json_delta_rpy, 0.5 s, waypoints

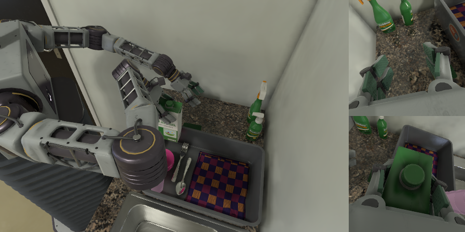R 503 -231 267, 52 -51 -69, -70 -71 -1, 59. L 702 -109 161, 54 -52 -66, -69 -72 0, 76. Camera 260 -733 893, 30 58 -76, 89 -45 0

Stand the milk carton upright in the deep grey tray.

{"right": {"position": {"x": -0.6, "y": -1.7, "z": -35.7}, "grip": 0.44}, "left": {"position": {"x": 0.4, "y": 0.2, "z": -0.5}}}
